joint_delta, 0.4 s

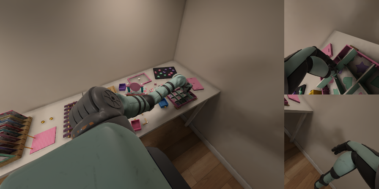R joints 46 65 -40 140 83 -113 110, 398 -200 236, 0 0 -100, 100 0 0, 81, tips 13 -10 103, 18 89 104, 3 90 105. L joints 40 19 6 57 43 -60 -3, 645 303 47, 13 -1 -99, -97 20 -13, 0, tips 13 -33 104, 18 -43 106, 4 -43 105. Torso joints 309. Base. Head 55 47. Camera 71 65 636, 34 56 -75, 82 -57 -5

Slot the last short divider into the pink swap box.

Rt500500500 L505503504469521520475500t501487495i499509496m500505497 B500500500
